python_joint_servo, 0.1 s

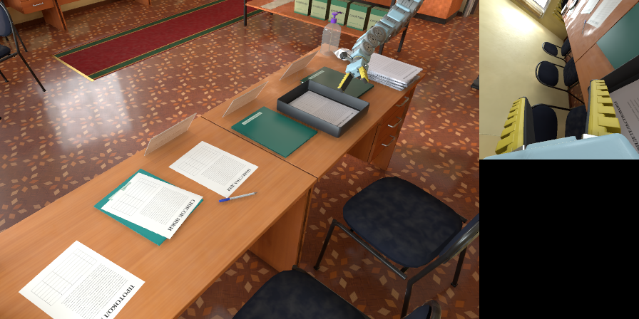R joints -9 11 8 14 64 -9 -12, 906 79 954, 90 35 -26, 11 -76 -64, 88. Torso joints 332. Base. Camera 2213 648 1712, -55 -52 -65, -68 73 -1
arm.servo_j([-0.164, 0.199, 0.143, 0.245, 1.120, -0.155, -0.205])
arm.gripper.move(0.088)
torso.move(0.332)
base.move(0.000, 0.000, 0.000)

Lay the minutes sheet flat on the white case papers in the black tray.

arm.servo_j([-0.179, 0.209, 0.204, 0.249, 1.072, -0.224, -0.175])
